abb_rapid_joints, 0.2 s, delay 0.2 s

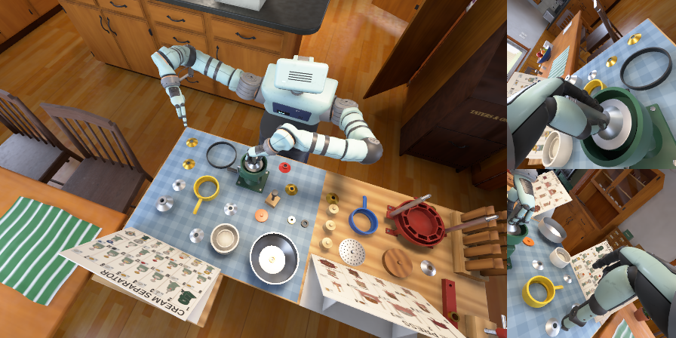R joints 127 118 -69 105 149 -77 9, 509 -358 304, 26 19 -95, 77 55 32, 58, tips 13 -9 104, 13 86 105, 5 37 62. L joints 131 50 -77 103 118 -65 39, 518 -73 174, 2 -4 -100, -41 91 -4, 8, tips 14 -27 104, 21 -49 106, 5 -47 105. Torso joints 62. Base. Camera 962 53 970, -45 -13 -88, -33 94 3
T_ROB_R: MoveAbsJ [127.1,118.1,-68.6,105.2,148.9,-77.1,9.2], vmax, fine, tool0;
T_ROB_R: g_MoveTo 57.5;
T_ROB_R: Set_thumb [12.9,-8.6,103.8];
T_ROB_R: Set_index [13.2,86.4,104.7];
T_ROB_R: Set_middle [5.3,36.6,62.2];
T_ROB_L: MoveAbsJ [131.4,49.6,-76.6,102.9,117.9,-64.8,38.6], vmax, fine, tool0;
T_ROB_L: g_MoveTo 7.7;
T_ROB_L: Set_thumb [13.6,-27.4,104.4];
T_ROB_L: Set_index [20.7,-48.8,106.5];
T_ROB_L: Set_middle [4.7,-46.6,105.4];
Set_torso [62.5];
Set_base [0.0,0.0,0.0];

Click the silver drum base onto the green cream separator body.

T_ROB_R: MoveAbsJ [119.5,112.6,-74.8,101.6,145.3,-69.7,-1.0], vmax, fine, tool0;
T_ROB_R: g_MoveTo 37.9;
T_ROB_R: Set_thumb [12.9,5.6,94.7];
T_ROB_R: Set_index [13.2,73.9,96.0];
T_ROB_R: Set_middle [5.3,36.7,62.1];
T_ROB_L: MoveAbsJ [132.4,49.6,-76.0,101.5,120.5,-66.4,38.0], vmax, fine, tool0;
T_ROB_L: g_MoveTo 13.9;
T_ROB_L: Set_thumb [13.6,-23.9,104.8];
T_ROB_L: Set_index [19.7,-52.3,106.9];
T_ROB_L: Set_middle [4.7,-50.2,105.8];
Set_base [-0.1,-0.1,0.0];
